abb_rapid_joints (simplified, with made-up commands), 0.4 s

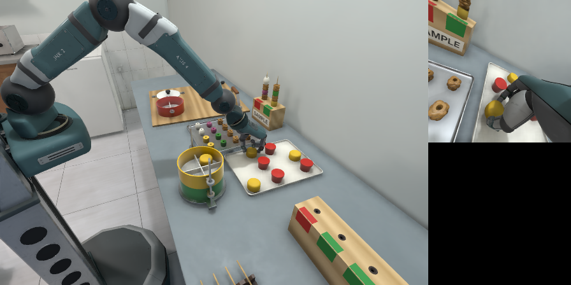R joints 39 49 92 4 10, 574 -385 882, 4 10 -99, 69 -73 -4, 21, tips 15 22 124, 15 72 125, 6 44 71. Torso joints 665. Base. Camera 38 -767 1382, 55 60 -58, 73 -69 -2
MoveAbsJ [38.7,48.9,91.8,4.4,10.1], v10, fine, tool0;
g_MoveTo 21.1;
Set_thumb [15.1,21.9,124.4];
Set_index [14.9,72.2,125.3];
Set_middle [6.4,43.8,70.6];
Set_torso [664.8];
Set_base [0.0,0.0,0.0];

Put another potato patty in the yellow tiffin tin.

MoveAbsJ [38.7,46.9,92.5,5.7,10.0], v20, fine, tool0;
g_MoveTo 6.1;
Set_thumb [15.1,25.4,123.5];
Set_index [14.9,68.4,124.5];
Set_middle [6.4,43.8,69.3];
